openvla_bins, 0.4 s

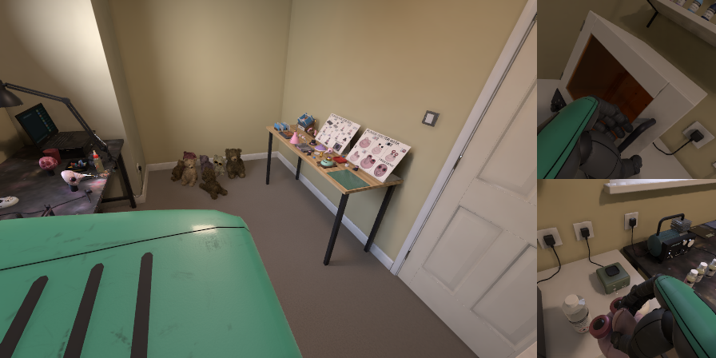R -773 440 297, -28 96 -4, -91 -25 34, 25, tips 17 26 124, 24 64 125, 6 68 125, -10 43 56, -22 42 51. L -767 572 129, -96 21 18, 5 -51 86, 32, tips 15 -23 124, 21 -71 126, 4 -70 125, -12 -71 122, -27 -73 109. Base. Camera 782, 6 -86 -50

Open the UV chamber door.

128 128 128 128 128 128 27 129 127 129 128 127 128 128 128 128 128 128 128 128 128 128 128 128 128 128 128 128 57 128 124 128 128 134 128 128 133 128 128 134 128 128 133 128 128 128 128
